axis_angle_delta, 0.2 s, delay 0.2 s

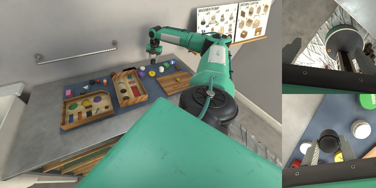R 505 -707 81, 0 0 -100, -96 -28 0, 40. L 447 306 345, 0 0 -100, 0 -100 0, 110. Base. Head -50 50. Camera 90 -70 567, 42 -48 -77, -76 -64 -1

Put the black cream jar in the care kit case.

right position: -0.2 8.7 2.6; rotation: 0.35 0.93 0.01 0.2; gripper: 2.9
left position: 0.0 0.0 0.0; rotation: -1.00 -0.05 -0.01 0.1
base: 0.0 0.0 -0.1
